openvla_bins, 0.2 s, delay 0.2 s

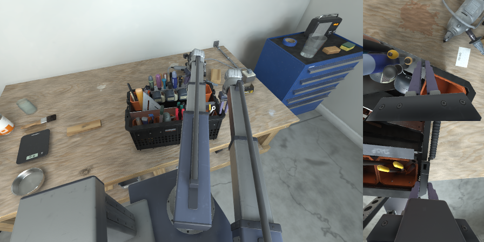R 236 -57 934, 0 63 78, 99 -13 10, 21. L 31 -256 1073, -22 36 91, 79 -48 38, 9. Camera 934, 0 -62 -78

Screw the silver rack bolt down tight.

128 128 128 128 128 128 57 128 128 128 128 129 130 44
